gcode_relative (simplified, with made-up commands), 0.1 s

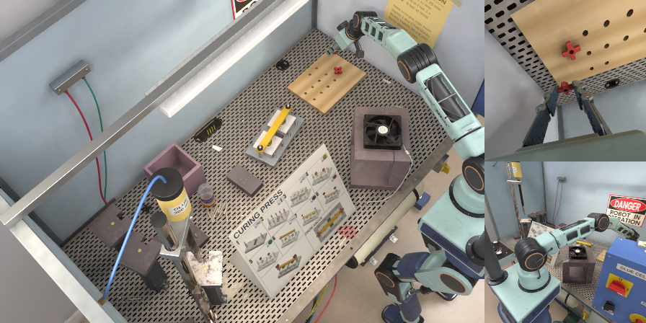R 785 -278 78, 47 -6 -88, 12 99 0, 37. Base. Camera -115 907 1746, 42 -30 -86, -70 -71 -9

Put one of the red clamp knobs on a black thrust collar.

G91 G1 X-0.6 Y3.9 Z0.6 A0.0 B0.0 C0.0 S27.0
